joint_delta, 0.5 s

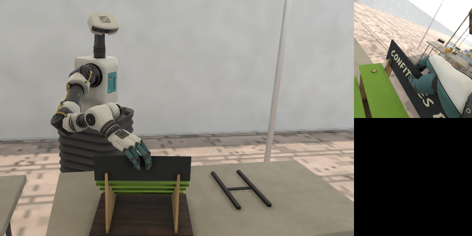R joints 34 58 74 55 -54 13, 569 -628 276, 41 11 -91, 85 -40 34, 9, tips 21 56 118, 22 75 126, 4 85 125, -11 46 110, -28 87 109. Torso joints 360. Base. Camera 1023 -1566 746, -33 90 -28, 93 35 5

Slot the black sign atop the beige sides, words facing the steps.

R500497499497502500491t496532473i500478495m500500500r502489490l500500500 B500500500
